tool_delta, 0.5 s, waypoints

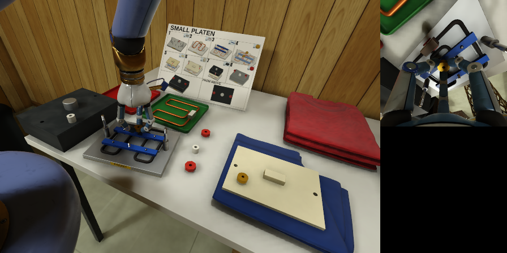R -132 358 466, 0 100 0, 6 0 -100, 19, tips 0 -17 146, 15 9 146, -16 9 146. Camera 416, 4 60 80, 100 -7 0

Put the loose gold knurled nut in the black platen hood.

R495496480500500516485t500509496i487494494m513492493
